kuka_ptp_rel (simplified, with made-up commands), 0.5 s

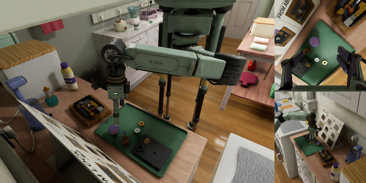R joints -34 104 75 106 77 96 -8, 680 -175 105, 9 -4 -99, -91 -40 -7, 100. Torso joints 553. Base. Camera 1054 85 549, -72 -33 -61, -38 93 -6

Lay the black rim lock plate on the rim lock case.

PTP_REL {A1 -10.16, A2 -0.21, A3 0.71, A4 -7.40, A5 -1.82, A6 3.80, A7 44.85}
